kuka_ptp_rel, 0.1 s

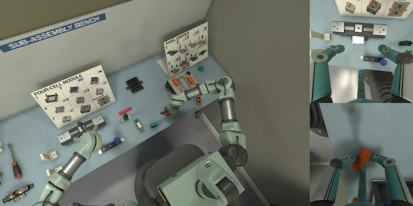R joints 92 40 -128 108 -119 65 -96, 443 -227 20, 0 0 -100, 86 -51 0, 32, tips 0 -18 149, 21 16 149, -21 17 149. L joints 109 61 -109 123 -134 92 -18, 493 315 236, 39 9 -92, 54 -83 15, 92, tips 0 54 147, 46 -27 147, -46 -27 147. Torso joints 453. Base. Camera 180 207 1218, 29 -29 -91, -52 -85 10

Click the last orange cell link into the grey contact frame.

R: GRIP(15.8)
R: SET_index({index_x 0.8, index_y -3.1, index_z 0.2})
R: SET_middle({middle_x -1.8, middle_y -2.9, middle_z 0.0})
L: GRIP(92.6)
